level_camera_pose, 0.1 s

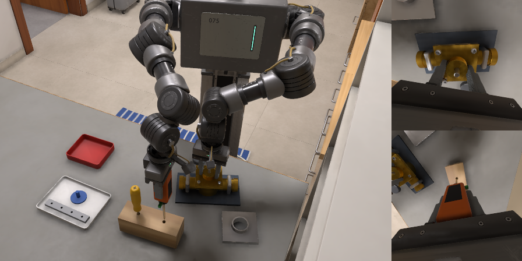R -62 859 679, 0 100 0, -31 0 -95, 42. L 79 1002 859, 0 100 0, -96 0 29, 43. Base. Camera 1094, 2 69 73, 100 -3 0
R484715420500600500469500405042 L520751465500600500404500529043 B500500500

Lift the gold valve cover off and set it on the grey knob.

R484714420500600500469500405028 L520751465500600499404500529031
